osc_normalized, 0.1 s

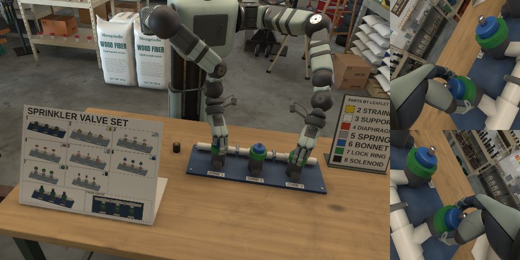R 489 -88 91, 0 -1 -100, 99 -12 0, 52, tips 11 6 104, 19 72 106, 5 71 105, -8 36 47. L 619 150 90, 0 -1 -100, -68 73 -1, 51, tips 17 -6 105, 20 -70 105, 5 -70 105, -8 -36 47. Base. Camera 1171 -449 707, -76 30 -58, 33 94 4

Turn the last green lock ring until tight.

[0.000, 0.000, 0.000, -0.002, 0.000, -0.111, 0.07, 0.000, 0.000, 0.000, 0.000, 0.000, 0.000, 0.000, 0.000, 0.000, 0.000, 0.000, 0.000, 0.000, 0.000, 0.000, 0.013, 0.001, -0.180, 0.10, -0.007, 0.000, 0.000, 0.000, 0.000, 0.000, 0.000, 0.000, 0.000, 0.000, 0.000, 0.000, 0.000, 0.000, 0.000]
